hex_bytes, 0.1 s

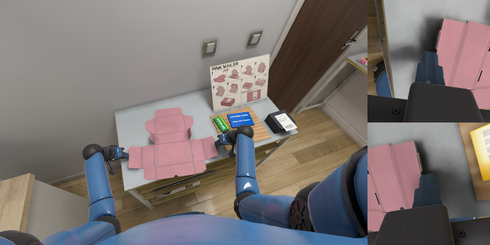R 192 845 432, -39 90 21, 92 37 13, 0. L -315 846 357, 32 90 31, 92 -37 14, 0. Base. Head -8 56. Camera 887, 0 83 57, 100 0 0

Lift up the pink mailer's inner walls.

7FD7B57F688A7FB80DFFF80183D7F177D8007DAFF3800800800800800
